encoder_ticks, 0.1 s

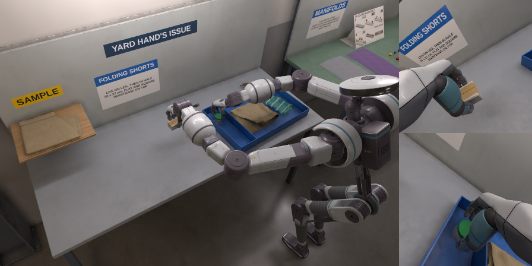R joints 112 -4 -95 69 -132 75 -98, 817 292 884, 1 0 -100, 100 0 1, 70, tips 22 12 154, 30 103 155, 6 103 155. L joints 105 69 -69 75 81 -59 5, 831 626 1007, 1 -1 -100, -100 1 -1, 45, tips 21 -23 153, 30 -89 154, 6 -89 155. Torso joints 419. Base. Camera -302 1318 2328, 54 -42 -73, -59 -80 2
3322,2000,962,2838,549,2901,931,70,22,12,154,30,103,155,6,103,155,3239,2838,1263,2902,2967,1379,2100,45,21,-23,153,30,-89,154,6,-89,155,419,0,0,2048

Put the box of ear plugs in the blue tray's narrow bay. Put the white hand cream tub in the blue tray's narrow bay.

3333,2001,969,2842,559,2910,926,71,22,12,154,30,103,155,6,103,155,3239,2838,1263,2902,2966,1379,2100,31,23,-31,152,30,-84,154,6,-86,154,419,0,0,2048
